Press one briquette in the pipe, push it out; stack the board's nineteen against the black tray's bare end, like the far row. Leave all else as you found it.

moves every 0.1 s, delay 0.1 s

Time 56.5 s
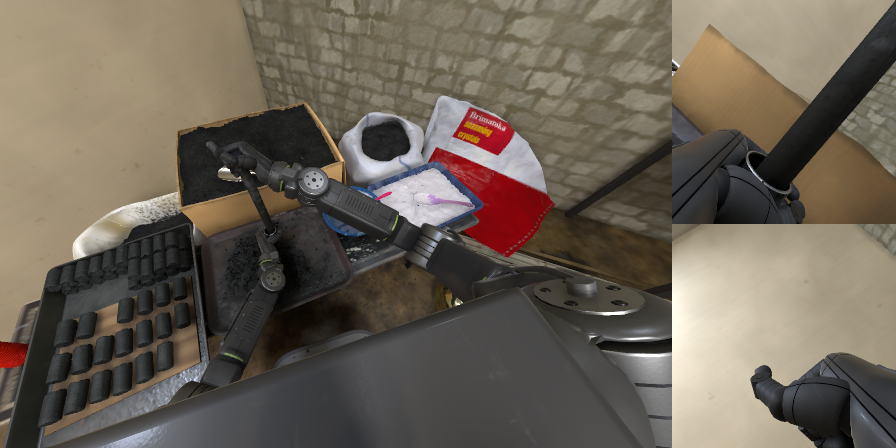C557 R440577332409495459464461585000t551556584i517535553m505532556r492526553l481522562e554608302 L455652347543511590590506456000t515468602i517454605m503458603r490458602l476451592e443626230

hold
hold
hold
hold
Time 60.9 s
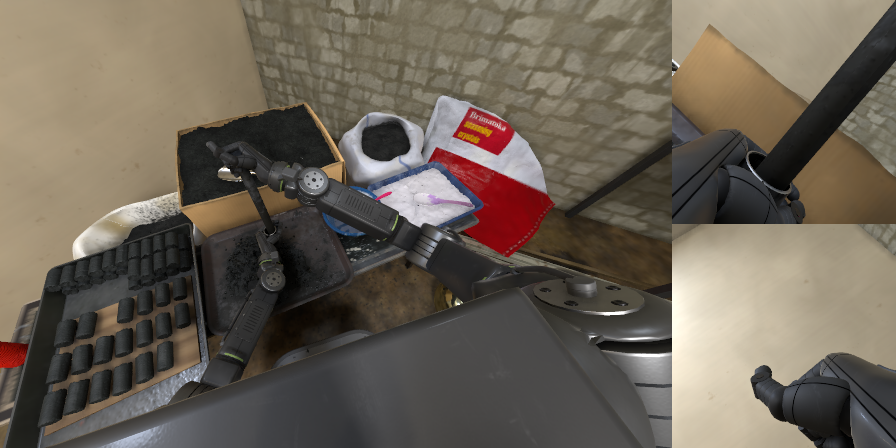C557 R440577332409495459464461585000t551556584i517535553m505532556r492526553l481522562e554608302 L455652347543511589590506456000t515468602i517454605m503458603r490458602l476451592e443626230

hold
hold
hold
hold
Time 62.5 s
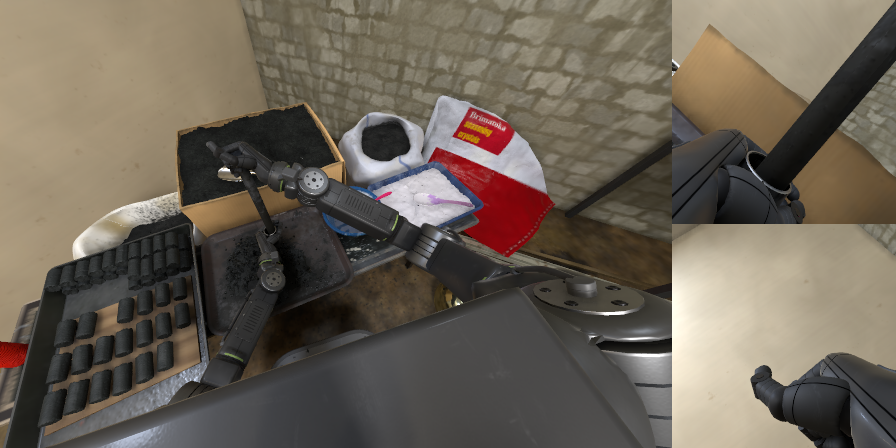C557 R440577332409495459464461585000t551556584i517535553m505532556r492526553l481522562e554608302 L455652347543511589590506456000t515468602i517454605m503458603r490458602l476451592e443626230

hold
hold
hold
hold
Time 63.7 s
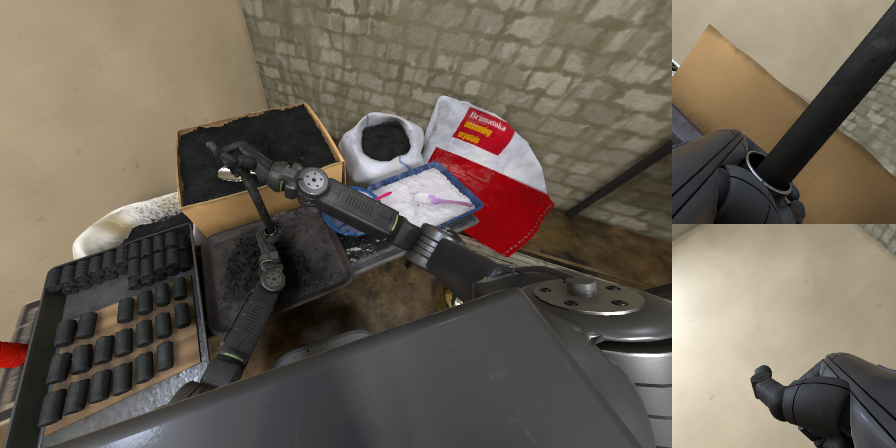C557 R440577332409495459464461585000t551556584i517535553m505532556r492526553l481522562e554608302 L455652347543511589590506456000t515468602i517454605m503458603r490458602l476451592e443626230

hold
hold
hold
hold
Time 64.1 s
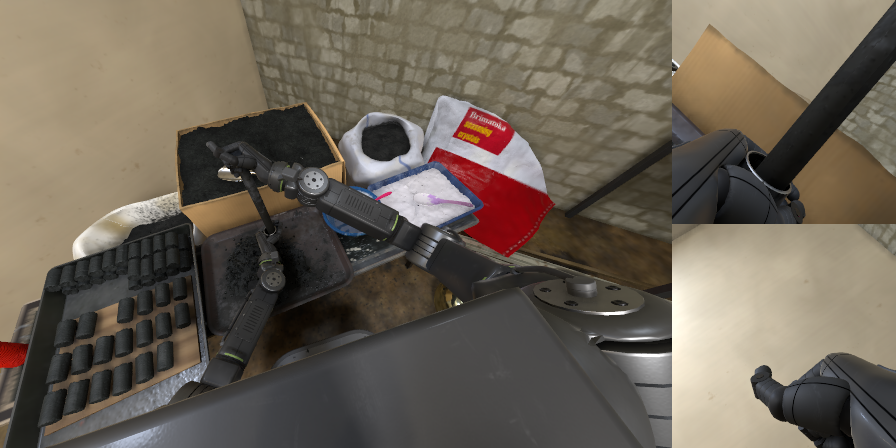C557 R440577332409495459464461585000t551556584i517535553m505532556r492526553l481522562e554608302 L455652347543511589590506456000t515468602i517454605m503458603r490458602l476451592e443626230

hold
hold
hold
hold
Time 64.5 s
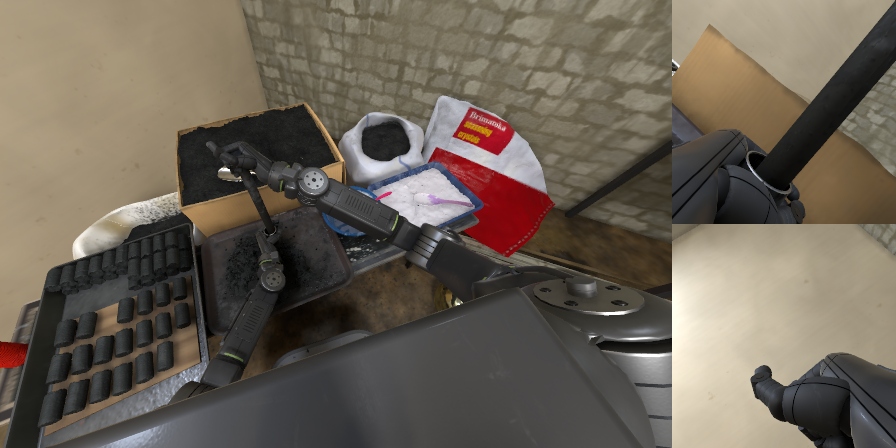C557 R440577332409495459464461585000t551556584i517535553m505532556r492526553l481522562e554608302 L455652347543511589590506456000t515468602i517454605m503458603r490458602l476451592e443626230

hold
hold
hold
hold
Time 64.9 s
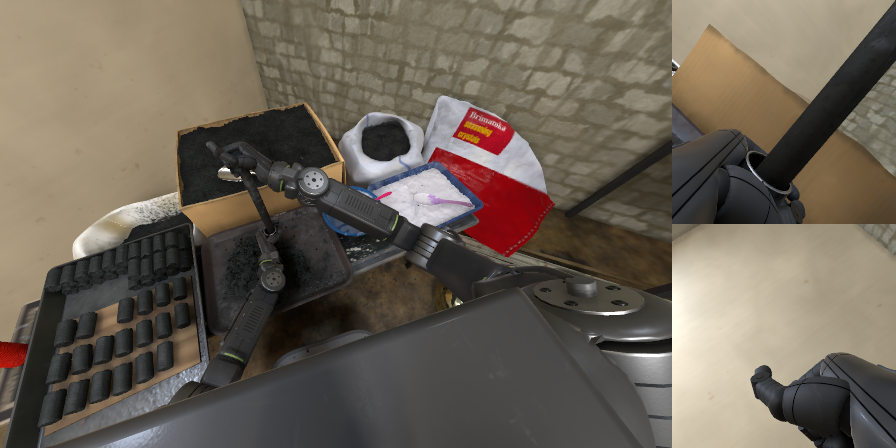C557 R440577332409495459464461585000t551556584i517535553m505532556r492526553l481522562e554608302 L455652347543511589590506456000t515468602i517454605m503458603r490458602l476451592e443626230

hold
hold
hold
hold
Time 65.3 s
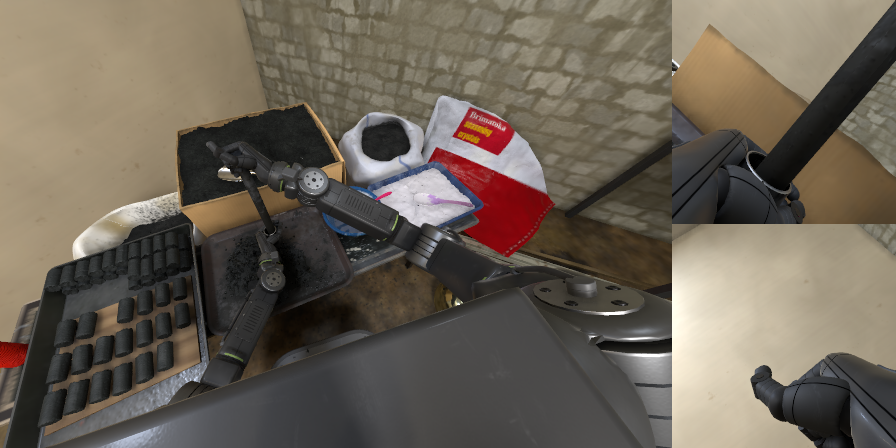C557 R440577332409495459464461585000t551556584i517535553m505532556r492526553l481522562e554608302 L455652347543511589590506456000t515468602i517454605m503458603r490458602l476451592e443626230

hold
hold
hold
hold
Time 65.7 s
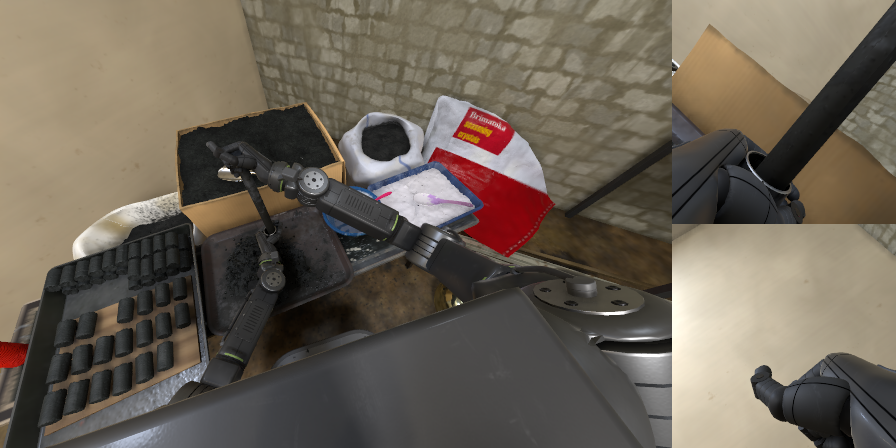C557 R440577332409495459464461585000t551556584i517535553m505532556r492526553l481522562e554608302 L455652347543511589590506456000t515468602i517454605m503458603r490458602l476451592e443626230

hold
hold
hold
hold
hold
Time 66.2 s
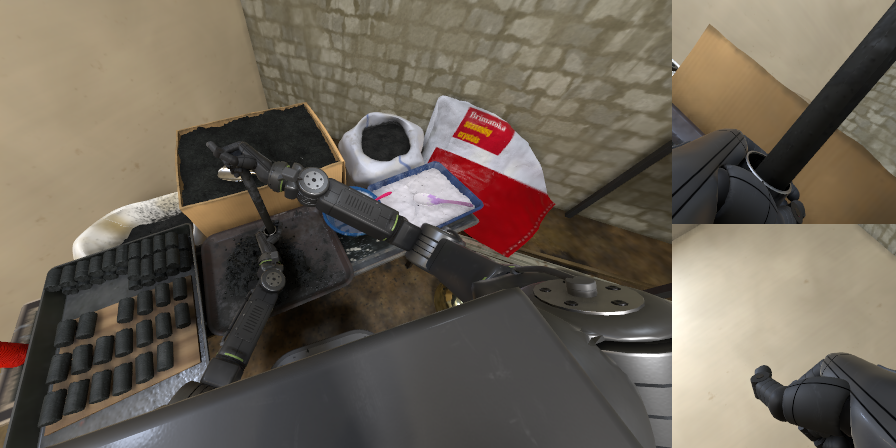C557 R440577332409495459464461585000t551556584i517535553m505532556r492526553l481522562e554608302 L455652347543511589590506456000t515468602i517454605m503458603r490458602l476451592e443626230

hold
hold
hold
hold
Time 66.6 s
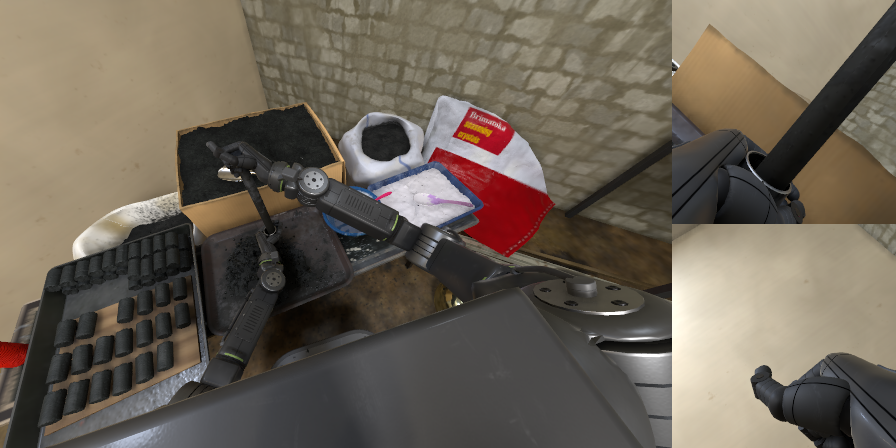C557 R440577332409495459464461585000t551556584i517535553m505532556r492526553l481522562e554608302 L455652347543511589590506456000t515468602i517454605m503458603r490458602l476451592e443626230

hold
hold
hold
hold
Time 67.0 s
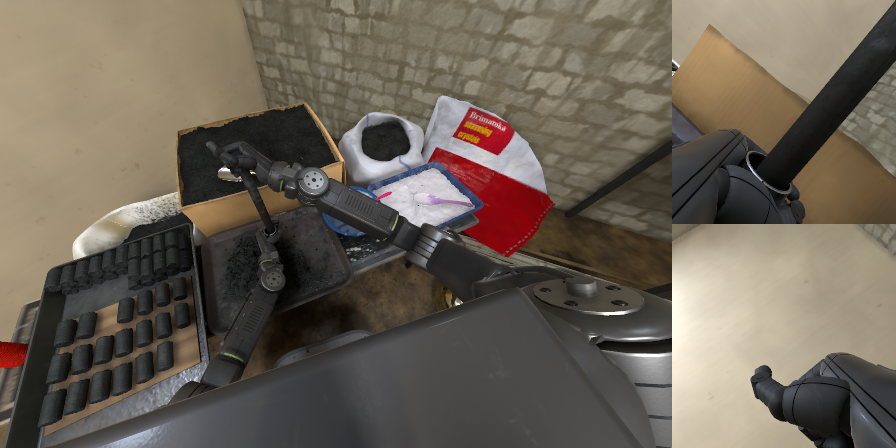C557 R440577332409495459464461585000t551556584i517535553m505532556r492526553l481522562e554608302 L455652347543511590590506456000t515468602i517454605m503458603r490458602l476451592e443626230

hold
hold
hold
hold
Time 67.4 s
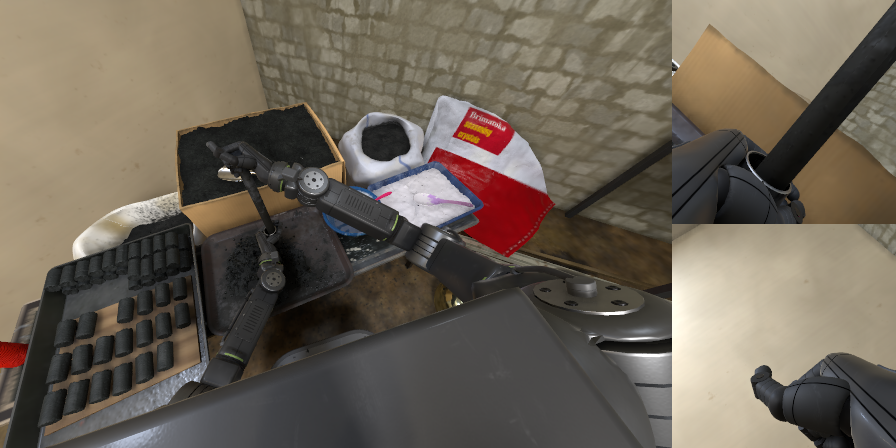C557 R440577332409495459464461585000t551556584i517535553m505532556r492526553l481522562e554608302 L455652347543511590590506456000t515468602i517454605m503458603r490458602l476451592e443626230

hold
hold
hold
hold
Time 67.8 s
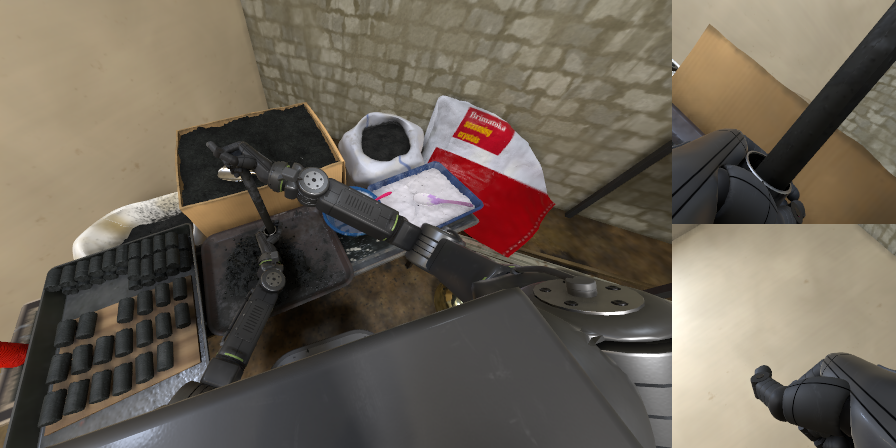C557 R440577332409495459464461585000t551556584i517535553m505532556r492526553l481522562e554608302 L455652347543511590590506456000t515468602i517454605m503458603r490458602l476451592e443626230

hold
hold
hold
hold
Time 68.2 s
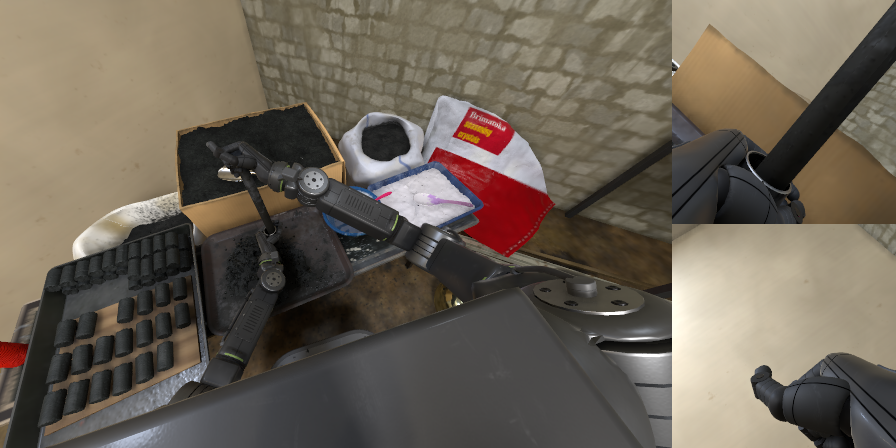C557 R440577332409495459464461585000t551556584i517535553m505532556r492526553l481522562e554608302 L455652347543511590590506456000t515468602i517454605m503458603r490458602l476451592e443626230

hold
hold
hold
hold
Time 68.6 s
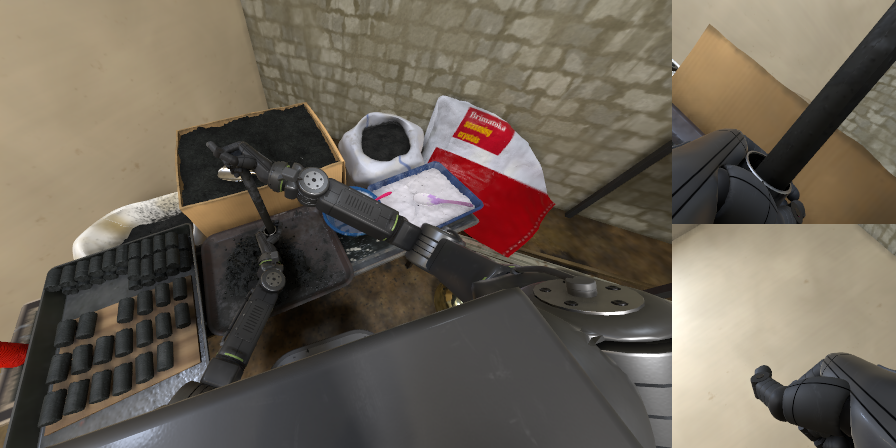C557 R440577332409495459464461585000t551556584i517535553m505532556r492526553l481522562e554608302 L455652347543511590590506456000t515468602i517454605m503458603r490458602l476451592e443626230

hold
hold
hold
hold
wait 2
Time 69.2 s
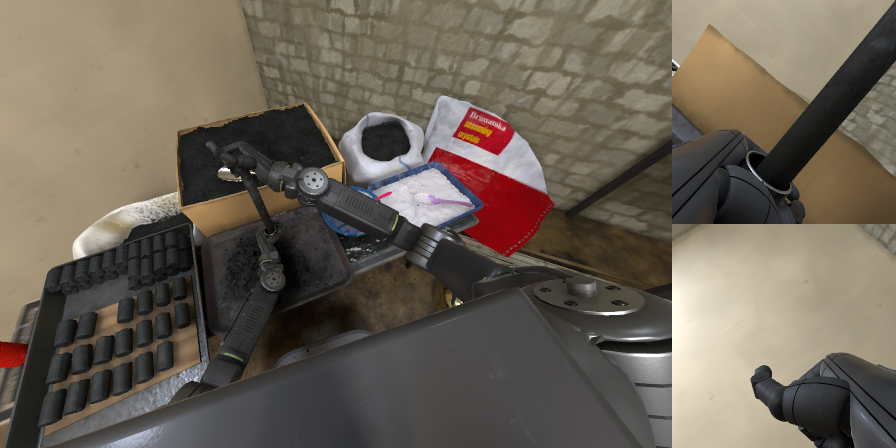C557 R440577332409495459464461585000t551556584i517535553m505532556r492526553l481522562e554608302 L455652347543511590590506456000t515468602i517454605m503458603r490458602l476451592e443626230

hold
hold
hold
hold
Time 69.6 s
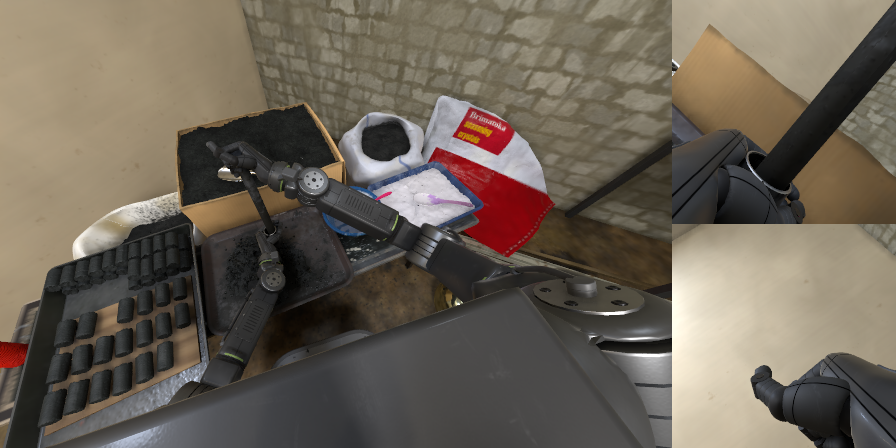C557 R440577332409495459464461585000t551556584i517535553m505532556r492526553l481522562e554608302 L455652347543511590590506456000t515468602i517454605m503458603r490458602l476451592e443626230

hold
hold
hold
hold
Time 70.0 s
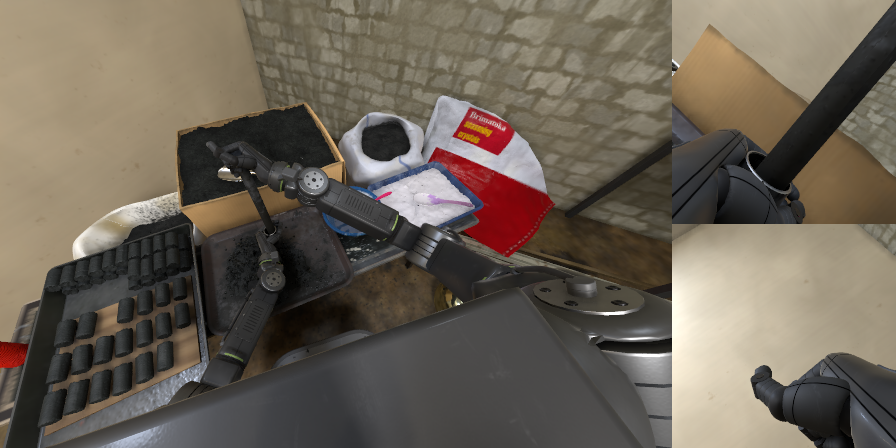C557 R440577332409495459464461585000t551556584i517535553m505532556r492526553l481522562e554608302 L455652347543511590590506456000t515468602i517454605m503458603r490458602l476451592e443626230

hold
hold
hold
hold
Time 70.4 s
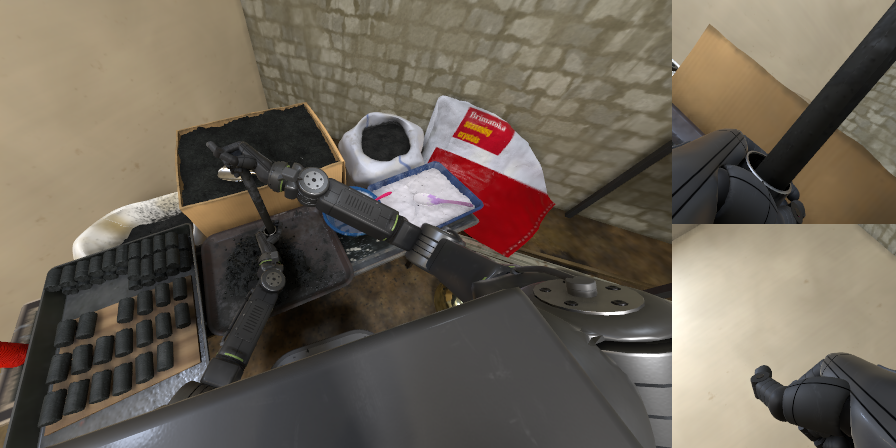C557 R440577332409495459464461585000t551556584i517535553m505532556r492526553l481522562e554608302 L455652347543511590590506456000t515468602i517454605m503458603r490458602l476451592e443626230

hold
hold
hold
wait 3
R500495500 L501496499
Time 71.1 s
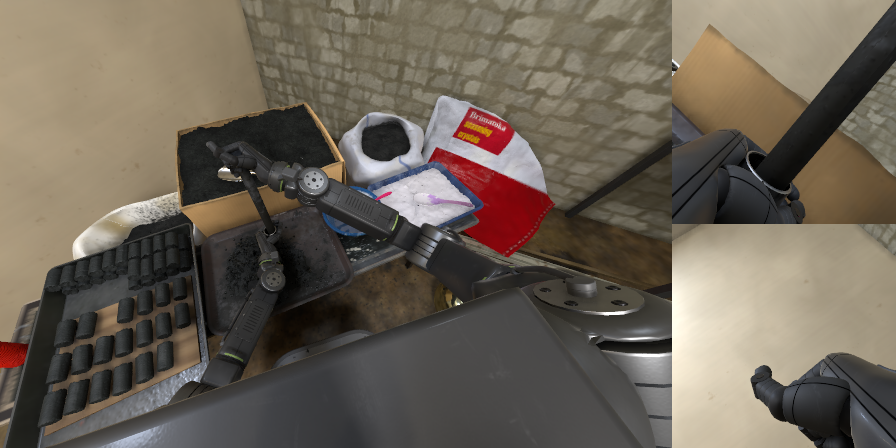C557 R440577332409495459464461585000t551556584i517535553m505532556r492526553l481522562e554608302 L455652347543511590590506456000t515468602i517454605m503458603r490458602l476451592e443626230

R501488500 L501489499
R505480502 L505481501
R510476504 L509477504
R518479508 L518480509
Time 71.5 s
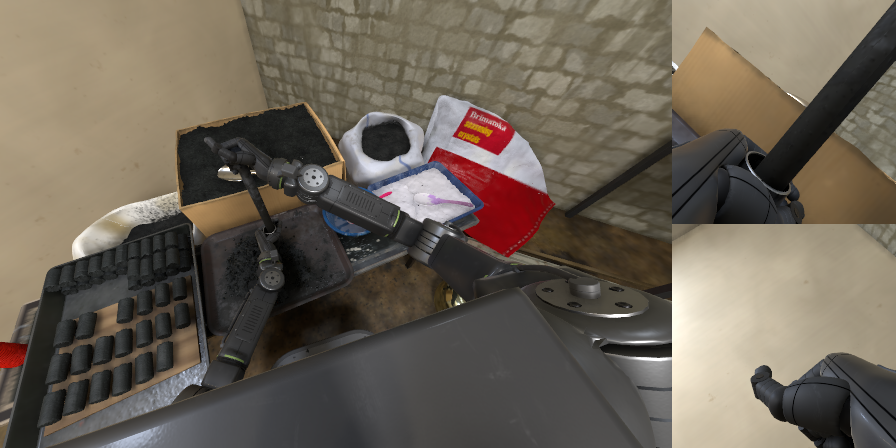C558 R441573332409494459464462585000t551556584i517535553m505532556r492526553l481522562e557603306 L456649347543511589590506456000t514468602i516454605m503458603r490458602l476451592e447627228

R525488512 L525489513
R528498515 L528499515
R527506514e513510489 L527506514e504496524
R519514510 L519513509e494495523
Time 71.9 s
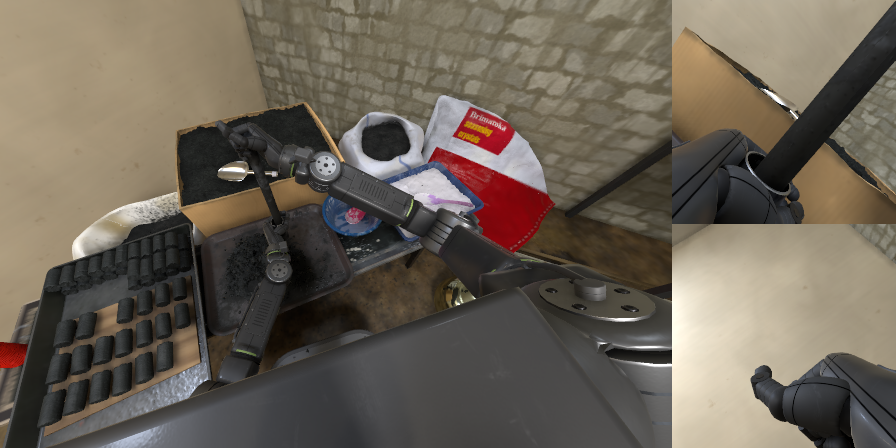C557 R448569336409494459464462585000t551556584i517535553m505532556r492526553l481522562e562602306 L462645351543511590590506456000t514468602i516454605m503458603r490458602l476451592e452626231

R510518505 L509517505e490496519
R503517501 L502517501
R500514499 L500514500
R500511499 L500508499
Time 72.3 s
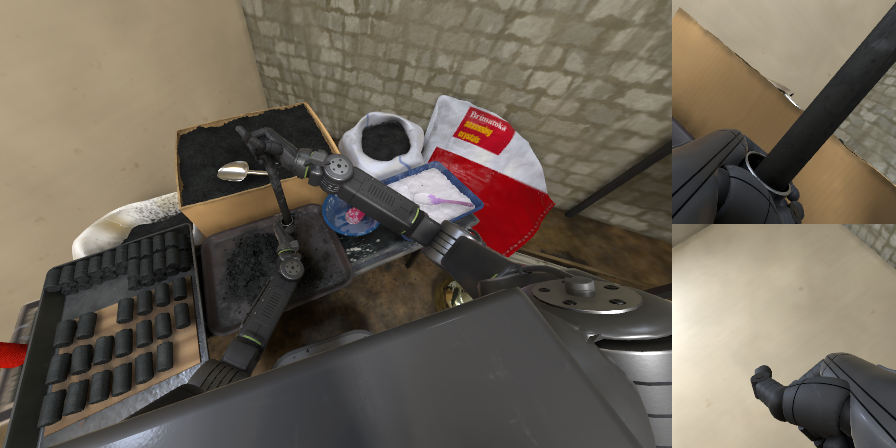C558 R453575339409494459464462585000t551556584i517535553m505532556r492526553l481522562e563607301 L467650354543510590590506456000t514468602i516454605m503458603r490458602l476451592e450625238

R500508498
R500505499
hold
hold
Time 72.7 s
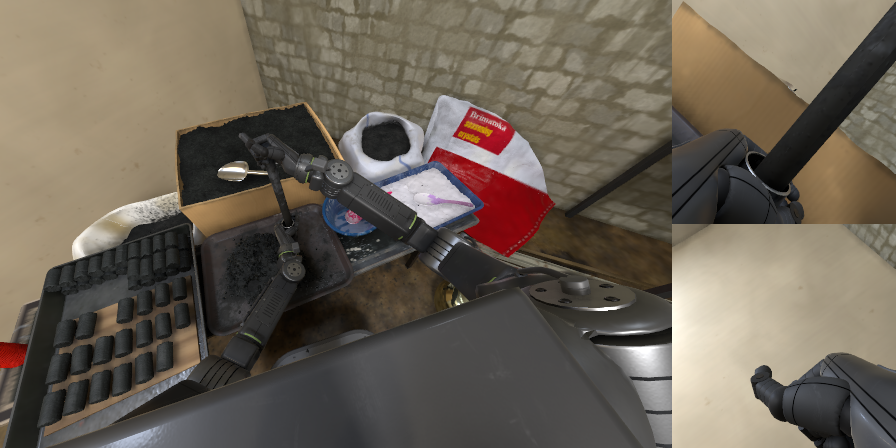C557 R453577339409494459464461585000t551556584i517535553m505532556r492526553l481522562e562609299 L467653354543511590590506456000t514468602i516454605m503458603r490458602l476451592e449625239

hold
hold
hold
hold
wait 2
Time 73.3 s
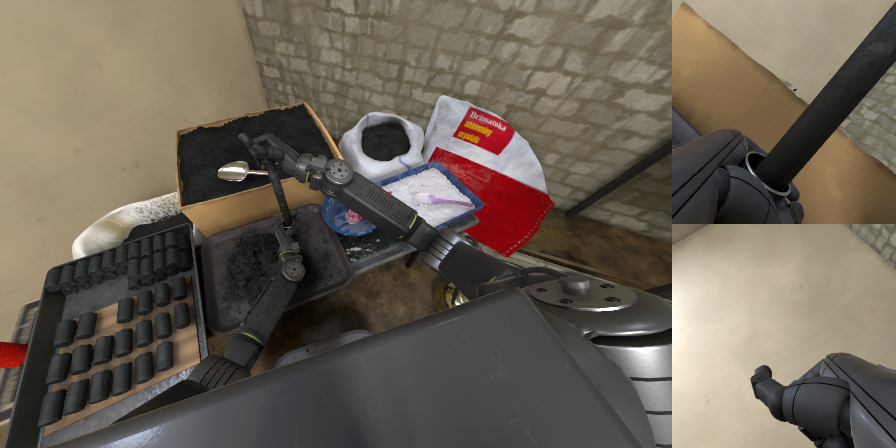C557 R453578339409495459464461585000t551556584i517535553m505532556r493526553l481522562e562609300 L467653355543511590590506456000t514468602i516454605m503458603r490458602l476451592e449625240

R499500499
R499498499
hold
hold
hold
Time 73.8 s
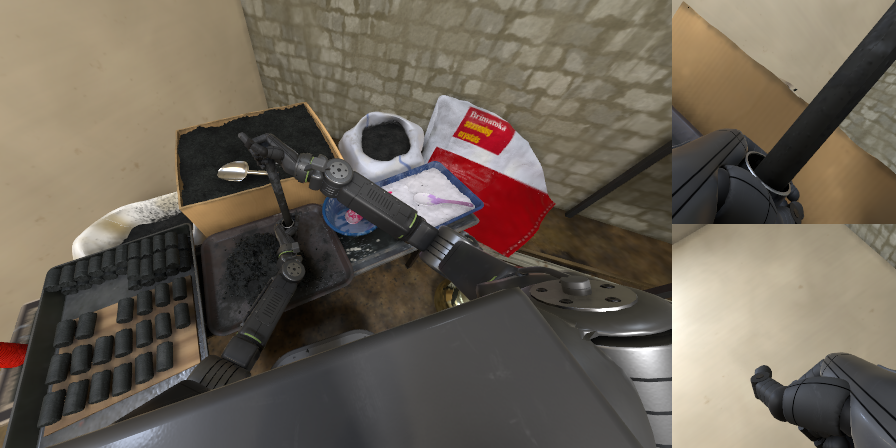C557 R453577339409495459464462585000t551556584i517535553m505532556r492526553l481522562e562608300 L467653354543511590590506456000t514468602i516454605m503458603r490458602l476451592e449625239

hold
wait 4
L500498499
R500501499 L500492499
R500502499 L500485499
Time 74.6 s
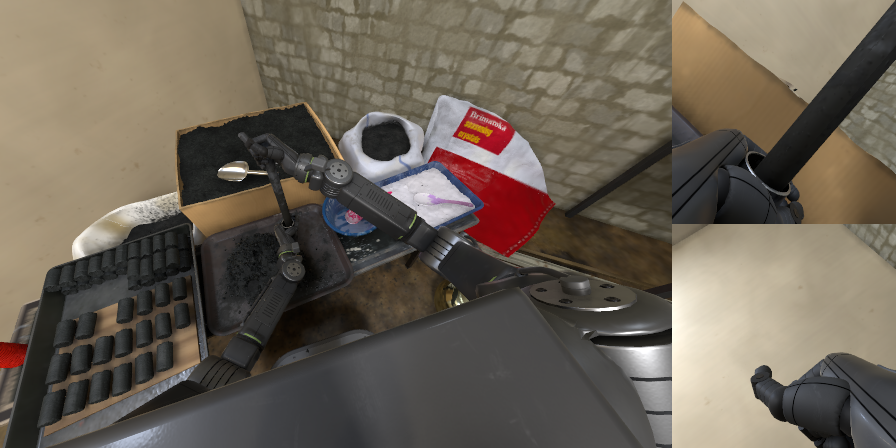C557 R453577339409494459464462585000t551556584i517535553m505532556r492526553l481522562e562609300 L467652354543511590590506456000t514468602i516454605m503458603r490458602l476451592e449625239

L500476500
R501500499 L500469500e505502490
R501492499 L500466499t502486495e502502490
R500483499 L500468499e497502493
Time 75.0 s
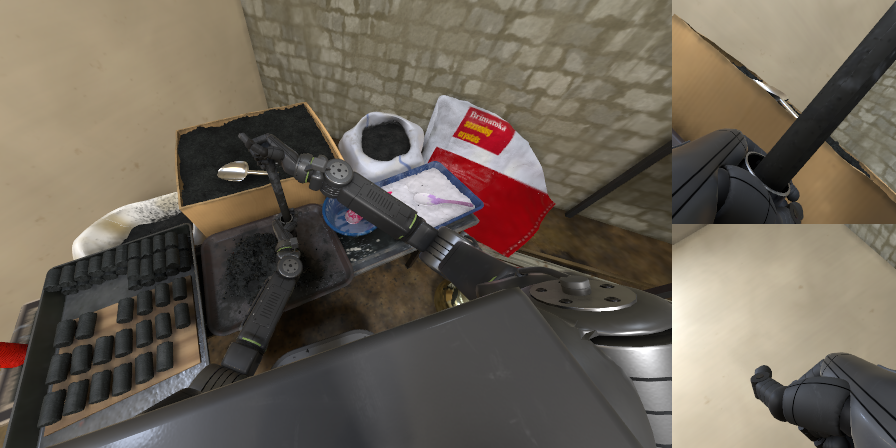C557 R453577339409495459464462585000t551556584i517535553m505532556r492526553l481522562e562609300 L467645354543510590590506456000t513468602i516454605m503458603r490458602l476451592e451626236

R501477497 L502479496500502500500e493501494
R504476493 L505489493500504500500t501485495i500510496m500501500e488501495
R508480488 L510496488500509500500e481500493
R512483483 L514499483500512500500e474500492
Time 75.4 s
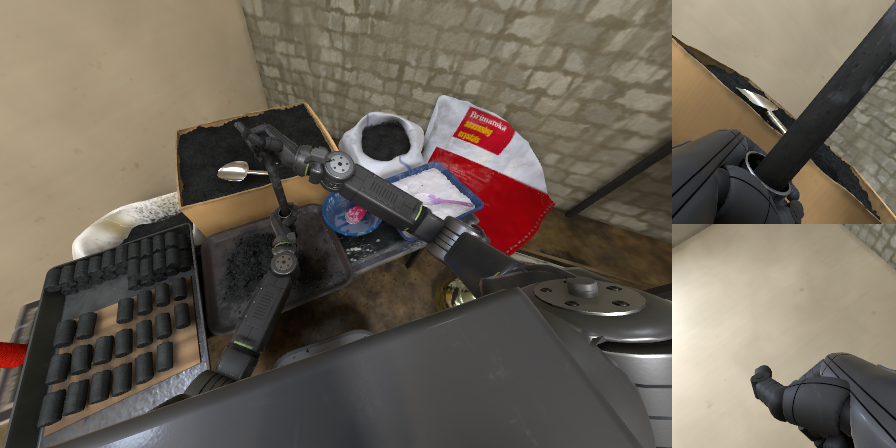C558 R454571338409494459464462585000t551556584i517535553m505532556r492526553l481522562e565604304 L469638353546511588588506453000t514468602i516455604m503458603r490458602l476451592e449626233

R515485479 L518500478500516500500e472499488
R517486476 L521500474500519500500
R519486474 L522499471501521500500
R520486472 L523500470501522500500
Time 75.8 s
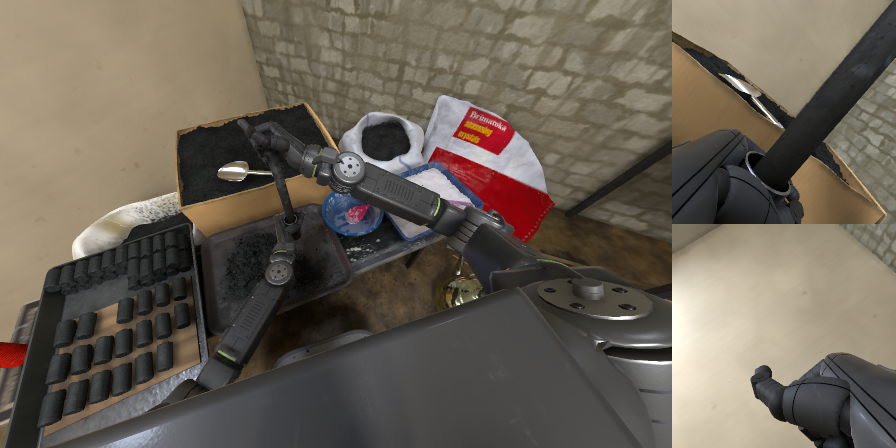C558 R459566331409494459464462585000t551556584i517535553m505532556r492526553l481522562e573598306 L476638345562511578578506437000t514468602i516456604m503459603r490459602l476451592e440626229

R519486473 L522503470501521500500
R518488474 L522508471500520500500i501507498
R516489477 L519515475500518500500
R514490480 L516521479500516500500
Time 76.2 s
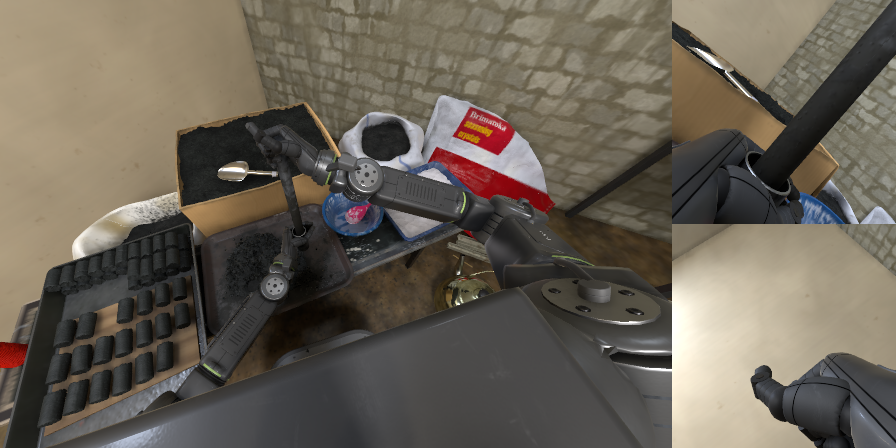C557 R466562322409494459464462585000t551556584i517535553m505532556r492526553l481522562e584591307 L484639335579510560560507420000t514468602i517455604m503459603r490459602l476451592e432625225

R510492485 L511526484500512500500
R506494490 L506527489500508500500t501486496i499509497m500499500
Ri501501501m500503497 L502524494
Ri502501501 L500520497
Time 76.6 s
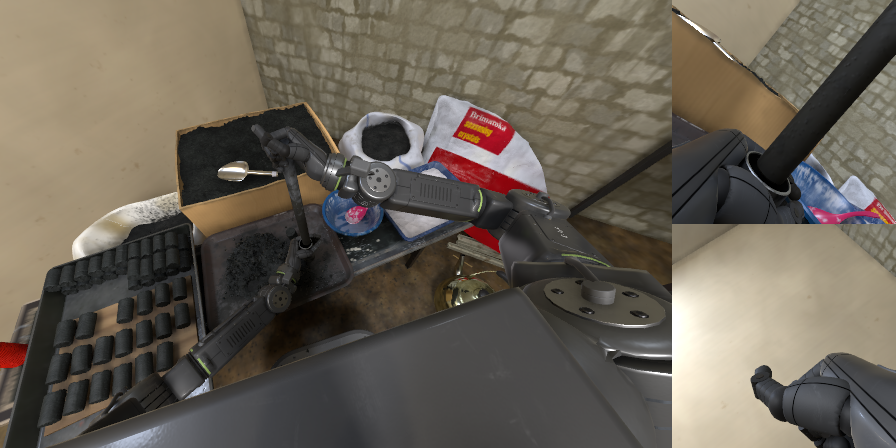C557 R470559318409494459464462585000t551556584i517535553m505532556r492526553l481522562e589586307 L489648329586509549549507413000t514468602i518455605m503458603r490459602l476451592e423621231

L500512499t501486496i499508497l501502500
Ri502502500m499502496 L500505500
Ri500503500
Ri499503499m499501495
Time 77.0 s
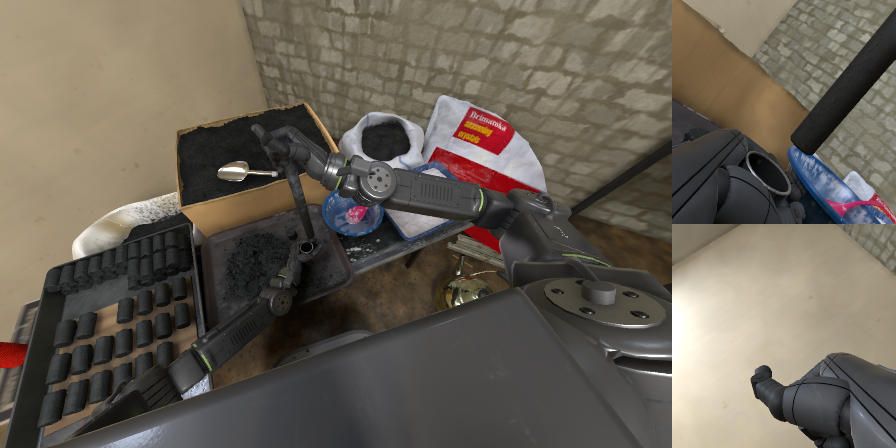C557 R470559317409494459464461585000t551556584i519535554m504532556r492526553l481522562e589586307 L488653329587510549548507413000t514469602i518455604m503458603r490459602l476450592e422620234

hold
Ri498500499m501502497 Lt501485495l502503499
Ri498499499m501502497
Rm501502496
